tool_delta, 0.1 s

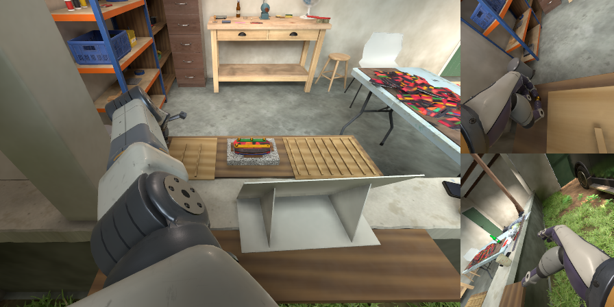R 540 336 -156, 30 30 91, 95 1 -32, 96, tips 15 -12 123, 21 106 124, 4 106 125, -13 107 122, -28 104 102. L -314 622 796, 0 100 0, 46 0 -89, 1, tips 17 -34 106, 19 -57 108, 7 -43 68, -10 -40 61, -21 -39 55. Base. Head 62 41. Camera 619, 0 66 75, 100 0 0

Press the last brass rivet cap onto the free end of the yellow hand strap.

R500500500 L500500500500500500499t501493496i501507496m500500497r500500498l500500498 B500500500
